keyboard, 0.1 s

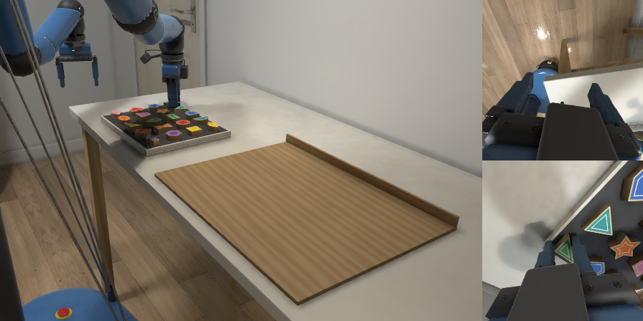R -200 428 1406, 0 100 0, -5 0 -100, 31. L -518 394 1493, 0 100 0, 97 0 23, 94. Base. Camera 462, 1 41 91, 100 -2 0

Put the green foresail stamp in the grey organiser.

R> r10
